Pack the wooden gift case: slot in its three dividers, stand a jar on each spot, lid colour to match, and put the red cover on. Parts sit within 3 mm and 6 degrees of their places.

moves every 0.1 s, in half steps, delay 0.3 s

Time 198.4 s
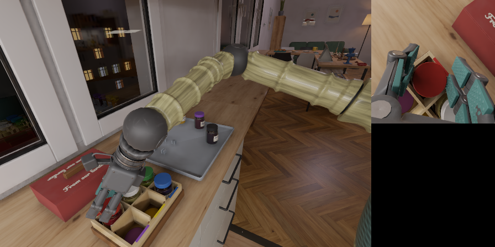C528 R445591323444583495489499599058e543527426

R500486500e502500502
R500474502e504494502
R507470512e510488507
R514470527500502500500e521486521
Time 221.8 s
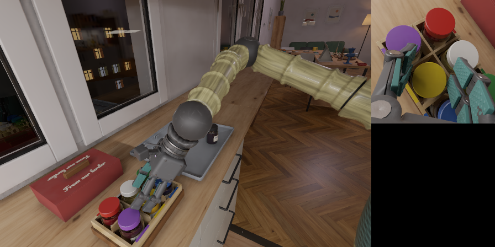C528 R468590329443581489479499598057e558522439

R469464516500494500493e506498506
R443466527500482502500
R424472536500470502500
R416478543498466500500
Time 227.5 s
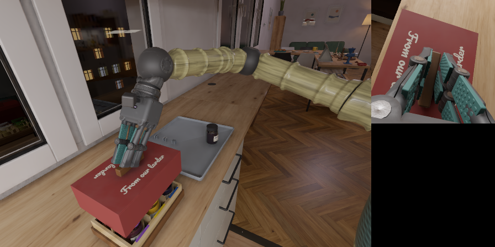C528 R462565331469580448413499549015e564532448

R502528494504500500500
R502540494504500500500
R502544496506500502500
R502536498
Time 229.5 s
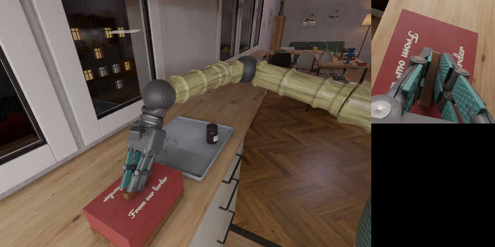C528 R462584332470581449413499549015e563541449

hold
hold
hold
R500498498
R500488498
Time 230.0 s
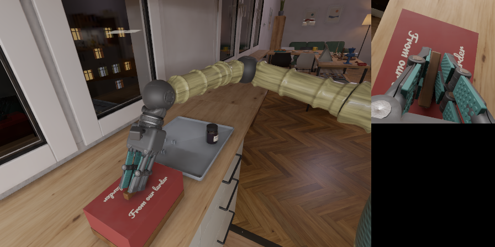C528 R462584332470581449413499549035e563541449

R500474500500500500525
R504454506
R509440514
R518438529
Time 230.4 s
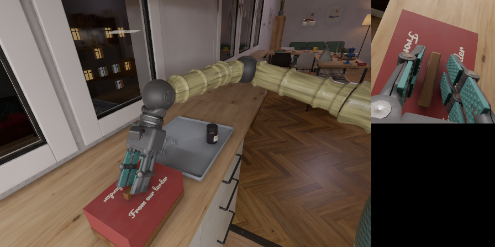C528 R462583332470581449413499549039e563540449

R524442543
R531450550
R531460548
R522472535
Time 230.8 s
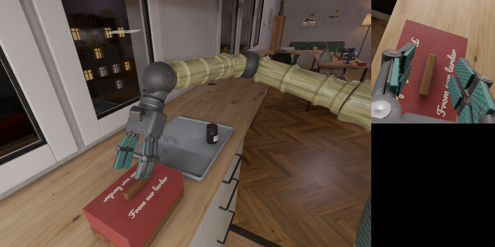C528 R465570337470581449413499549061e569535452

R513484521
R507494510
hold
hold
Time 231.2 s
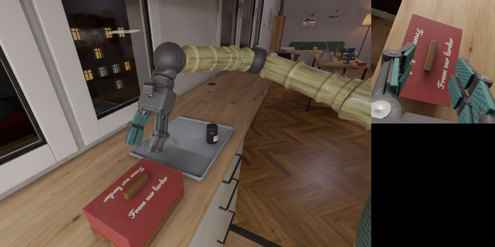C528 R471562346470580449413499549060e576533457

hold
hold
hold
hold
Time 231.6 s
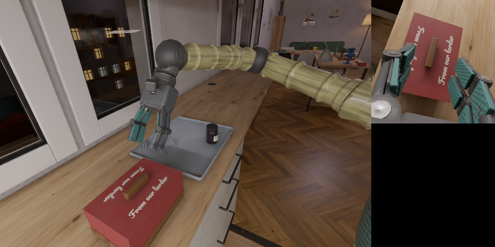C528 R471562347470581449413499549060e577533457

hold
hold
hold
hold
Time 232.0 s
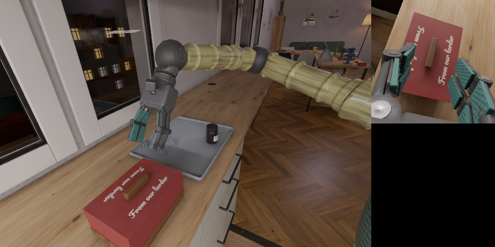C528 R471562347470581449413499549060e577533457

hold
hold
hold
hold
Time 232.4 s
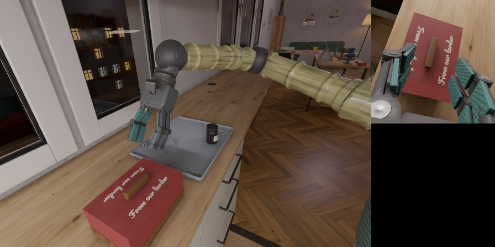C528 R471562347470581449413499549060e577533457

done
